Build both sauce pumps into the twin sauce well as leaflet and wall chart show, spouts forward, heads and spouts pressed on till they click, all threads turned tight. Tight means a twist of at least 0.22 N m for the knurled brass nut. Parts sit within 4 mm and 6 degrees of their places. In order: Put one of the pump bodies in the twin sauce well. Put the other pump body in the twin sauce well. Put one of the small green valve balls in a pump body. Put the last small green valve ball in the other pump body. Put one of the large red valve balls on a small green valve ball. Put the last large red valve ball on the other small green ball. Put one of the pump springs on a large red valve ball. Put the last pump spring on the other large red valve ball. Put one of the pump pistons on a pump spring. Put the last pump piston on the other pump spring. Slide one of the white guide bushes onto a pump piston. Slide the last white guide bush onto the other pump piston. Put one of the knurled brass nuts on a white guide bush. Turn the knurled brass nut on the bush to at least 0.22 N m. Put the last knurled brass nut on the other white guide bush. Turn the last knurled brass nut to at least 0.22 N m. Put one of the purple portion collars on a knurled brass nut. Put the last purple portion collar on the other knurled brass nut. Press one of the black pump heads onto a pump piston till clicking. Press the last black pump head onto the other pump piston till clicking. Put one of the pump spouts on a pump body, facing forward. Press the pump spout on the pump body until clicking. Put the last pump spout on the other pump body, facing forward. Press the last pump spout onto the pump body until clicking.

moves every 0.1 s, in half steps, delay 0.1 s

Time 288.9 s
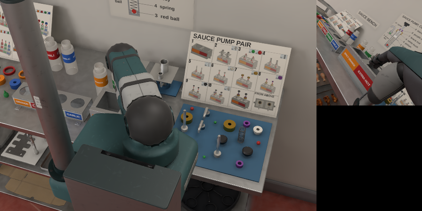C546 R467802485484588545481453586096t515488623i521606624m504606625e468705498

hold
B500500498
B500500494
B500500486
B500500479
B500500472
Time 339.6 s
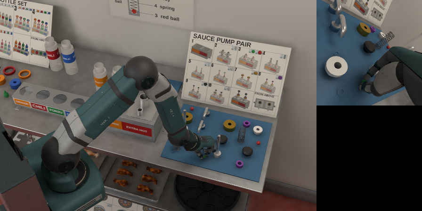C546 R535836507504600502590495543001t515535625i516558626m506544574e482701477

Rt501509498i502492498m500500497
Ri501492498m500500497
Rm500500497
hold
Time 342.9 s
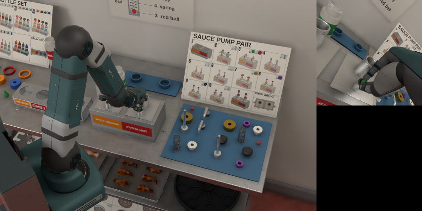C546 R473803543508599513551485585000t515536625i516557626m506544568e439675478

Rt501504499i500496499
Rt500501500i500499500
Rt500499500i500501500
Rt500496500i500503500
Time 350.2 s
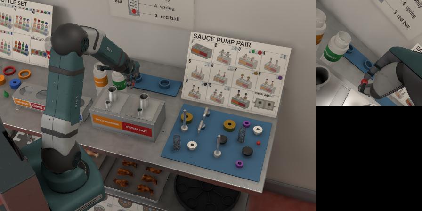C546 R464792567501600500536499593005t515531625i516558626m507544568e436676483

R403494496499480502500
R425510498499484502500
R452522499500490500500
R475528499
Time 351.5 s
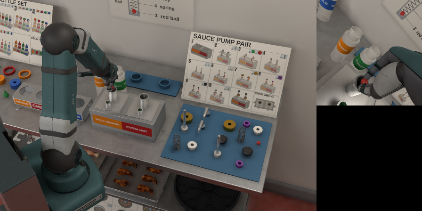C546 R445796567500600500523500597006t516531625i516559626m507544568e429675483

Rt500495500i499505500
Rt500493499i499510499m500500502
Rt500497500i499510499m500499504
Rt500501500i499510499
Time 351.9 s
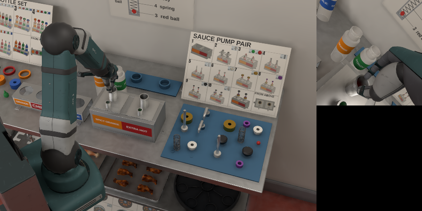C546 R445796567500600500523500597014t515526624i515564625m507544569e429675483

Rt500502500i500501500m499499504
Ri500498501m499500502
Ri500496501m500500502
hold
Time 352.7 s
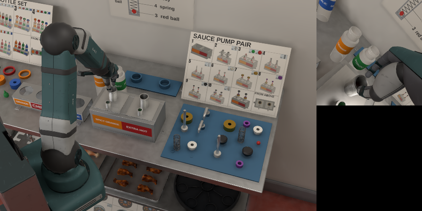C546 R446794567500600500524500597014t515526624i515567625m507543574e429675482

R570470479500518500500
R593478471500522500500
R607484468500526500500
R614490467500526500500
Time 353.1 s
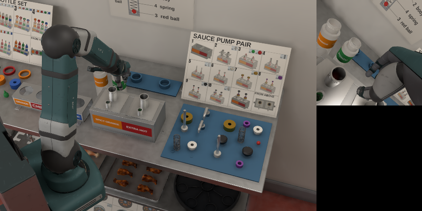C546 R460789562500600500536500593016t515525624i515568626m507543574e431673477

R615496466498526499500
R616502464498526499500
R616502464500526500500
R618504465501526498500
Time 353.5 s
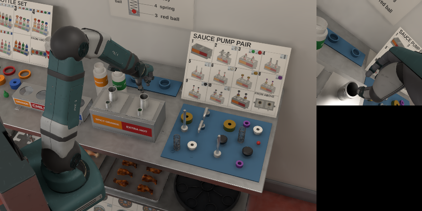C546 R482788555499600500553500585016t515525624i515568626m507543574e437673475

R618506465501524498500
R616510464498522499500
R616512464498522499500
R615514463501522498500
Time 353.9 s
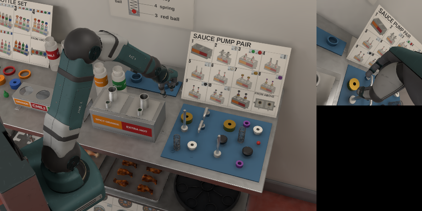C546 R505789549499600500566501575016t515525624i515568626m507543574e445676476

R615514463501522498500
R615516463501520498500
R614520465500520500500
R614522465500518500500
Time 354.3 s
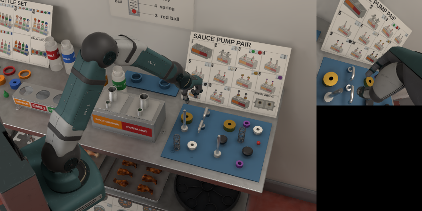C546 R524792543500600500576500565016t515525624i515568626m507543574e456681477

R612524464499516497500
R612526464499516497500
R611530465501516498500
R610534467501516498500
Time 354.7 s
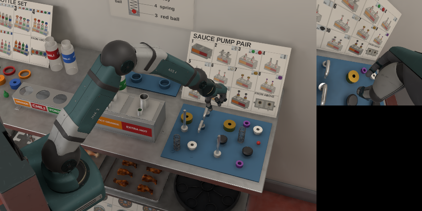C546 R549797535500600500584500554016t515525624i515568626m507543574e468689478

R605536467501514498500
R605540467501512498500
R603546467501512498500
R597556469501512498500
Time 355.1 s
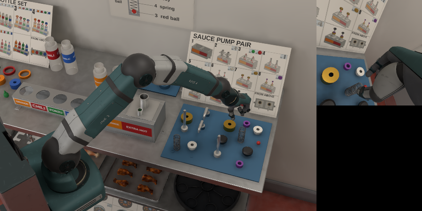C546 R571805528500600500589500546016t515525624i515568626m507543574e481701478

R591564472501510498500
R576572477501508498500
R558574481501506498500
R535566488
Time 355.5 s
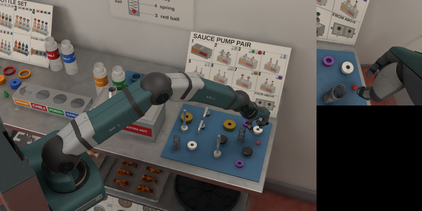C546 R588818523499600500592501539016t515525624i515568626m507543574e492718478

R517550494
R505528499
hold
hold
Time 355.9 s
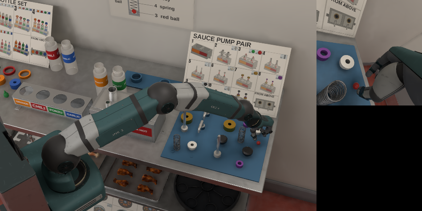C546 R591827522500600500592500538016t515525624i515568626m507543574e496728478

R500500500500500500500
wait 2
R500520500
R500538500
R500544500
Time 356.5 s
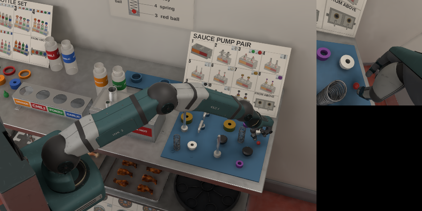C546 R591828522500600500592500538016t515525624i515568626m507543574e496729478

R502532501t500505500i500494500
R500522500
R500516500i500494500
Rt500504500i501494500
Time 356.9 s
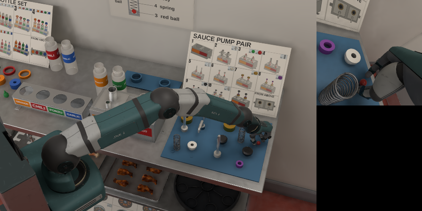C546 R591835522500600500592500538011t515528624i515565626m507543574e498734479

Rt500503500i501494500
Rt500503500i501494500
Rt499500500
Rt500504499i501494498
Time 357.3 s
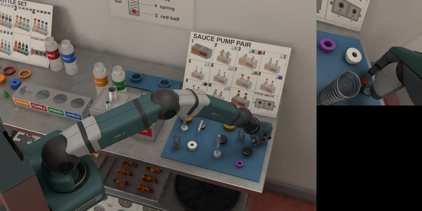C546 R591836522500600500592500538005t516531624i516560626m507543574e498735479

R498504499t500508498i501491497m500500497
hold
Rt501510497i501492497m500500497
Rm500500497
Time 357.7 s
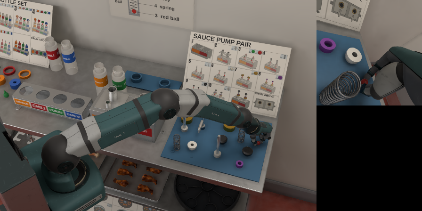C546 R591836522500600500592500538004t515531624i516558626m507543572e498735479

Rt501509498m500500497
Rt501508498m500500497
hold
R500500500i501492498m500500497
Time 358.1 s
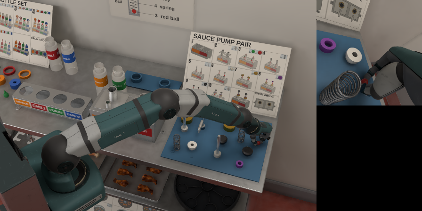C546 R591836522500600500592500538004t515532624i516558625m507544568e498735479

R500490500t501507498i501493498m500500497
R498474499t501506498
R495448501t501505499i501494499m500501499
R486428504500498500500
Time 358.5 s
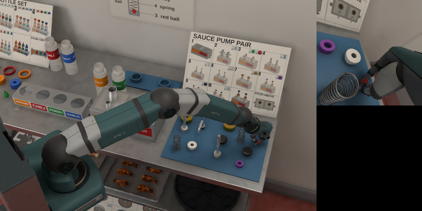C546 R591834522500600500592500538004t515532624i516558626m507544565e497733479

R472412509500496500500i501495499m500500501
R454408510500496500500
R437410516500494500500m500500502
R425418521499492502500t501505499
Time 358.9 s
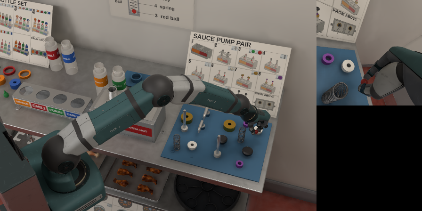C546 R586817523501600500592499540005t515531624i516558626m507544566e492718478

R416430525499490502500
R408440527499490502500
R402448528499488502500
R399454529499486502500m500499501
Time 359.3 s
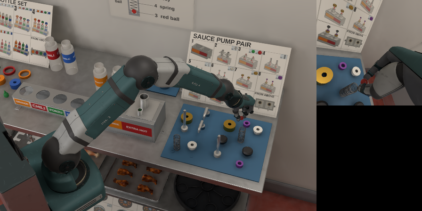C546 R569802528501600500589499546005t516531625i516558626m507544567e480700478

R397460530499486502500
R396464532499486502500
R393468532499484502500
R392474534499484502500
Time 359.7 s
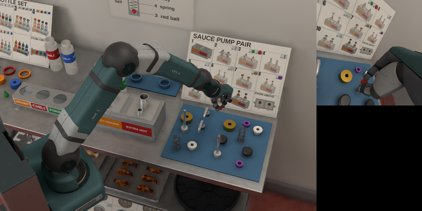C546 R549794534501600500584499554004t516531625i516558626m507544568e467688477

R390478533499484502500
R390482533499482502500
R389484535499480502500
R389488535499480502500
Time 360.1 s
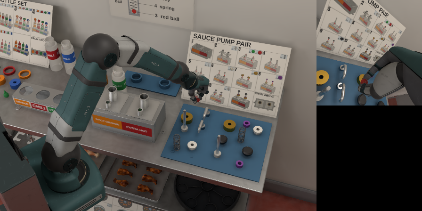C546 R527789540501600500577499564004t516531625i516558626m507543568e455680475

R386492535501480503500
R386496535501478503500
R386502535499478502500
R387506534500476500500
